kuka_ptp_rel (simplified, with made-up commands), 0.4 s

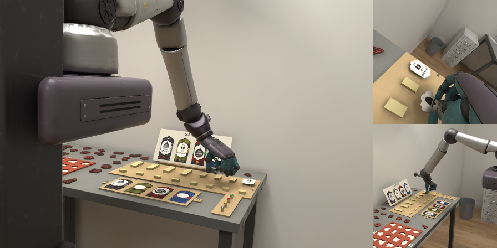R joints -3 77 -3 67 129 -47 -47, 634 -104 28, 6 -1 -100, 1 -100 1, 14, tips 17 26 106, 18 66 108, 6 44 72, -10 41 64, -21 40 58. Torso joints 832. Base. Camera -393 -373 348, 92 36 -15, 37 -93 6

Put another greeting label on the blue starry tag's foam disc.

PTP_REL {A1 -10.90, A2 -4.73, A3 -6.84, A4 19.09, A5 -5.71, A6 11.31, A7 20.00}
GRIP(13.4)
SET_ring({ring_x 0.0, ring_y -0.1, ring_z 1.3})
